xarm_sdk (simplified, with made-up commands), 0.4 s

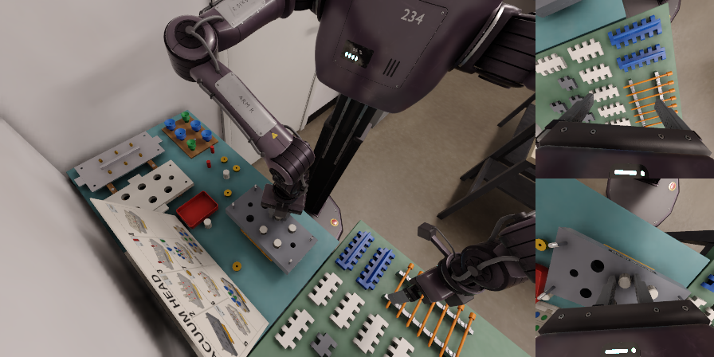R 376 -29 83, 0 0 -100, -34 94 0, 32. L 401 331 182, 0 0 -100, -82 58 0, 110. Base. Camera 690 57 740, -51 -23 -83, -53 84 9
right.set_servo_cartesian([376.2, -28.9, 82.8, -179.8, 0.1, -159.9])
right.set_gripper_position(245)
left.set_servo_cartesian([401.1, 330.6, 181.6, -179.9, -0.2, -125.4])
left.set_gripper_position(850)
base.move(0.0, 0.0, 0.0)

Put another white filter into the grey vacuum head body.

right.set_servo_cartesian([376.5, -28.3, 89.7, -179.8, 0.2, -159.9])
right.set_gripper_position(250)
left.set_servo_cartesian([401.2, 330.5, 181.6, -179.9, -0.1, -125.4])
